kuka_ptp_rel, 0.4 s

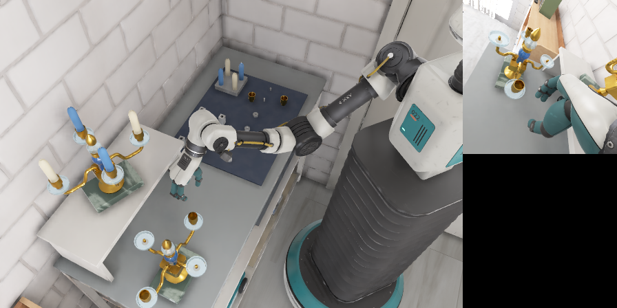R joints 46 2 74 17 -88 -19, 637 -203 219, -4 3 -100, 92 39 -3, 44, tips 15 17 124, 23 76 126, 7 76 125, -10 40 66, -22 39 60. Torso joints 458. Base. Camera 751 414 1272, -22 -53 -82, -92 39 -1

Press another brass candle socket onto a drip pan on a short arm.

PTP_REL {A1 -3.66, A2 4.18, A3 2.84, A4 1.91, A5 0.99, A6 3.53}
